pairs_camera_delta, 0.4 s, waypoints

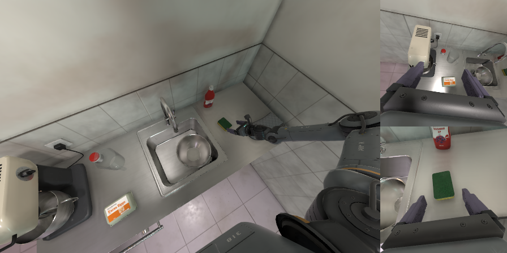R 305 -2 892, -44 -17 88, 78 -56 28, 88. L -509 303 175, -24 -28 93, 92 -37 13, 94. Base. Head -27 63. Camera 1786, 0 -45 -89

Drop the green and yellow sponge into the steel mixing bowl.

R: position x=-25 y=-12 z=+41 | L: position x=+0 y=+0 z=+0 | base forward=+0 left=+0 turn_left=+0.0 | head pan=+0.1 tilt=+0.0
